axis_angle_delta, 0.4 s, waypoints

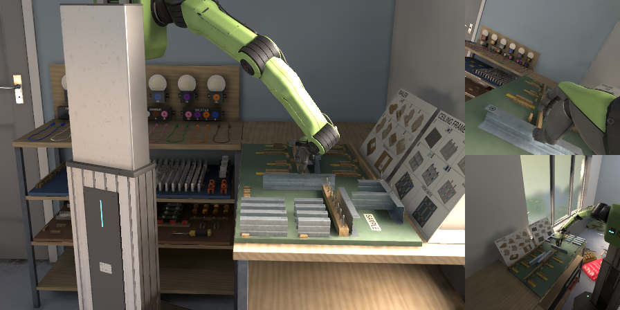R 165 -528 98, 29 31 -90, 86 33 39, 34, tips 15 22 124, 24 71 125, 6 72 125, -10 40 66. Base. Camera -1322 -1005 579, 87 42 -28, 43 -90 0

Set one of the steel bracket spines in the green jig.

position: -0.2 0.1 -4.1; rotation: -0.96 -0.21 -0.18 10.7; gripper: 3.4; thumb: 0.0 0.0 0.0; index: 0.0 0.0 0.0; middle: 0.0 0.0 0.0; ring: 0.0 0.0 0.0
base: 0.0 0.0 0.0
